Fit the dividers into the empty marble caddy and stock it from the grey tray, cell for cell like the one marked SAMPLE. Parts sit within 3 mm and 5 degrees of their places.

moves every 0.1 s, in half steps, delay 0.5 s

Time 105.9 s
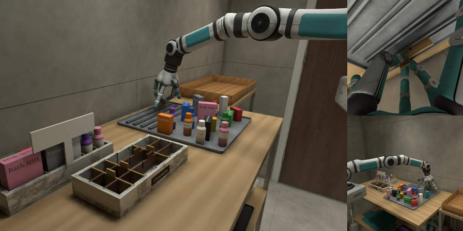C519 R491576523478597513416474548006t500489647i612464629m507509647r493508647l389464631e575489445

R503452497t500515491i494502505r510488489l507503506
R503446497t500513492i494502505l507502506
R500462498i494502505l506502505
Ri494502504l506502505
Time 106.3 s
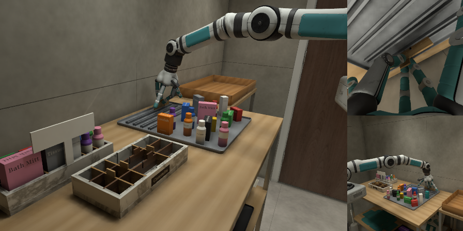C519 R491576523478597513416474548002t500490646i612463629m506506650r494506649l388463630e575489445

Ri494502504l504501503
Ri493502504
R503492497i493502504
R503474488500498500500i493502504
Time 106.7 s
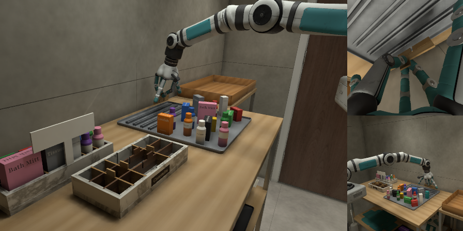C519 R491566523478597513416474548001t500493645i605466636m506507647r494507647l395466636e575482445

R502454476500494500500i494502503m490487490
R500452442498484501500
R497464408496476501500
R496478387494468499500
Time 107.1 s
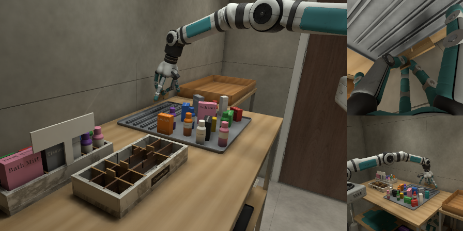C519 R491566523478597513416474548001t500493645i597469641m506507647r494507647l400467640e575482445

R494490379494464499500
R495496375494462500500
R495496375491460502500
R496494377491458504500i499500501m490488490r510487489
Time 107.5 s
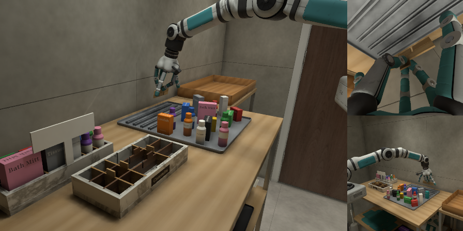C519 R490558515476597510413474541001t500493645i590471645m506507647r494507647l400467640e576465439

R496496377492456506500
R494496377492456508500
R494496377492456508500
R494496377493456511500
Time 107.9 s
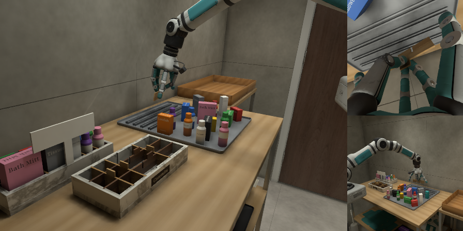C519 R489556488475597500405475517001t500493645i590471645m506507647r494507647l400467640e577450429

R494496377493456513500
R496496377492456515500
R496496377494458515500
R494496377494460515500
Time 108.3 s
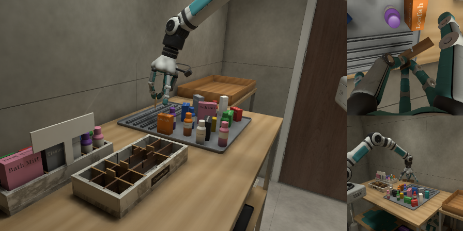C519 R487556460473595486405471487001t500493645i589471645m506508647r494508647l400467640e578442420

R494496377494460517500
R494496379494462517500
R495496381496466517500
R496500386496470517500
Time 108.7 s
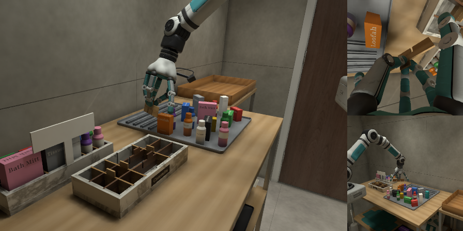C519 R486555433470592473418461459001t500493645i589471646m506508647r494507647l400467640e578437412

R498506396496474516500
R498520419497480512500
R500534442496486509500
R501538471497492505500
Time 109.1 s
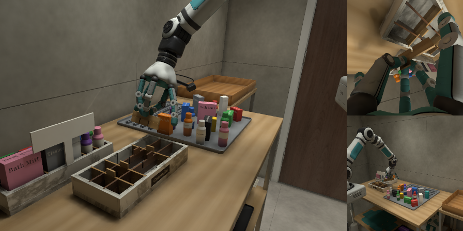C519 R484555405469587461438451439001t500493645i589471646m506508647r494507647l400467640e577434403

R502534490
R502516499
R502504500
Ri500500499m491489491r511487489
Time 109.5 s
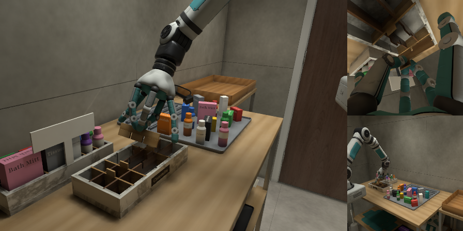C519 R483558384468583454455444430001t500493645i589471646m506508647r494507647l400467640e574436397

hold
hold
hold
R503498503
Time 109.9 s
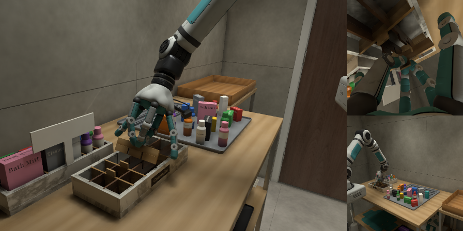C519 R483564381468582452458443430001t500493645i589471646m506507647r494507647l400467640e571438397

R505496505
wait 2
R502498500
hold
R502502500
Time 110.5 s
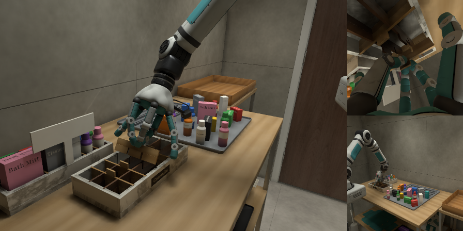C519 R483564382468582452458443430001t500493645i589471645m506508647r494508647l400467640e571438397

R502510499503500497500
R504514501
R504508501500502498500
R503504503
R503502505500502500500
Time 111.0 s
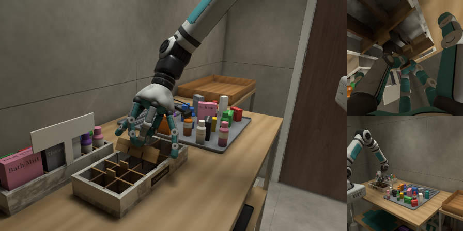C519 R483564382468582452458443430001t500493645i589471645m506508647r494508647l400467640e571438397

R503500505501502502500
R503500503501500502500t501513492m490487490r511486489
R503500503501498502500
R505500503501496502500
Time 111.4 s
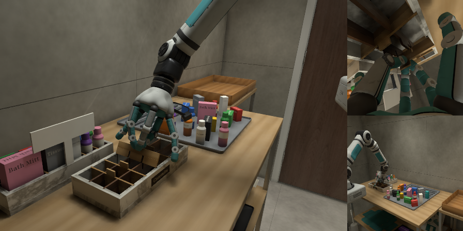C519 R483567382470583453456444430001t500493645i589471645m506508647r494508647l400467640e570439397

R504500501507498498500
R500496494517500490500
R497494489524500486500
R495496486529500485500
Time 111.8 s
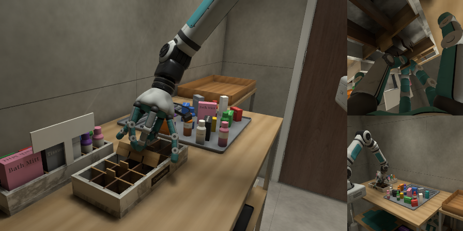C519 R483567383468583454457444429001t500493645i589471645m506507647r494508647l400467640e570439397

R493496486529500483500
R494498484530500481500
R493500486529500483500
R494502490524500488500
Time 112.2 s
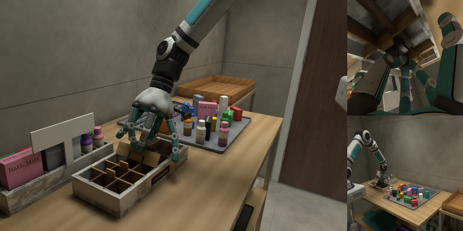C519 R483567382474589463455455423001t500493645i589471645m506507647r494507647l400467640e570438394

R497502495514500493500
R500498498507500498500
hold
hold
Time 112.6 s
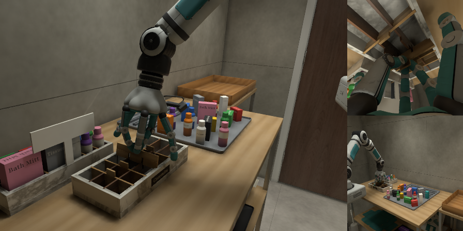C519 R482567379486598484450479416001t500493645i589471645m506507647r494507647l400467640e568440386

hold
R502502500t501519486m486482485r514481484
R504506501502502500500t501521485m485481483r514480483
R504506499t501521484r515480482
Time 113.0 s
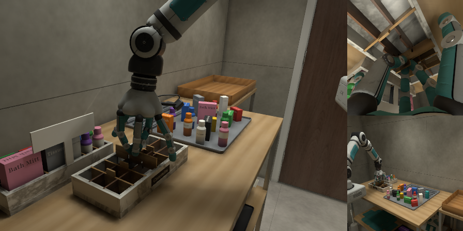C519 R481568379490599491450487415001t500493645i589471645m506507647r494507647l400467640e567441384

R502506499t501520485
R502504500499500496500t501520485
R501502502498500493500t501520485
R503500503501500502500t501520485
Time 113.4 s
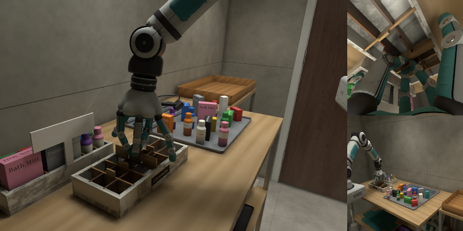C519 R481569379489599491449487415001t500493645i589471645m506507647r494507647l400467640e567442383

R504498501505500512500
R504496501501500504500
R502498500496500493500
R500502500499500498500
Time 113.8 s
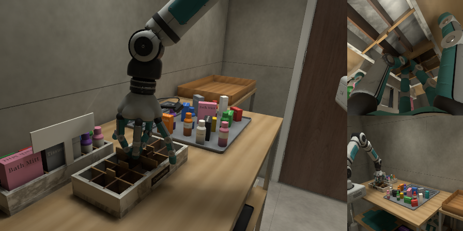C519 R481570379492599491449488415001t500494645i589471645m506507647r495507647l400467640e566443384

R500500498504500507500
R504498499501500502500
R502498500496500493500
R501500502499500498500
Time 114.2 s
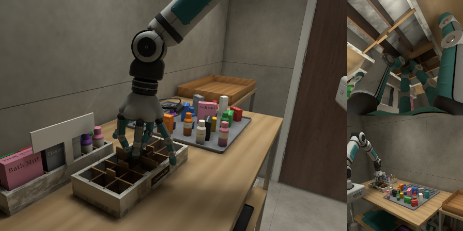C519 R481570379491599491449488415001t500494645i589471645m506507647r495507647l400467640e566443383

R504500501506500510500
R506502500504500507500
R504504501499500498500
R501504502497500495500
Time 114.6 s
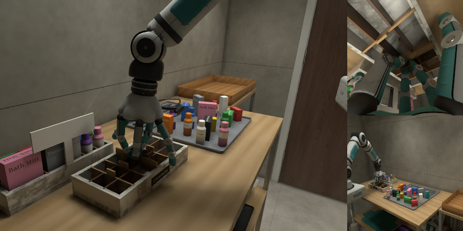C519 R481570378491599492449488415000t500494645i589471645m506507647r495507647l400467640e566443383

hold
hold
R504500501500500502500t501520486r514479482
R504498501501500504500t501520486m485481483
